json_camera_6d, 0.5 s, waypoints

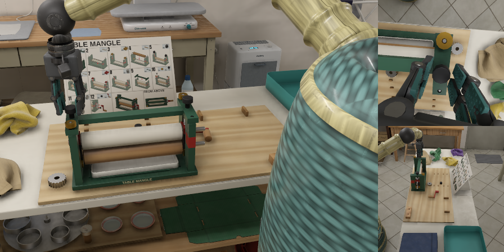R -314 -55 1029, -1 87 49, -100 0 -2, 39. Base. Camera 706, 2 -87 -49
{"arm": {"position": [-0.314, -0.055, 1.029], "rotation": [0.019, 0.493, -0.870, -1.000, 0.000, -0.022], "gripper": 0.039}, "base": [0.000, 0.000, 0.000]}

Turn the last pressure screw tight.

{"arm": {"position": [-0.314, -0.054, 1.029], "rotation": [0.375, 0.456, -0.807, -0.927, 0.173, -0.333], "gripper": 0.039}, "base": [0.000, 0.000, 0.000]}
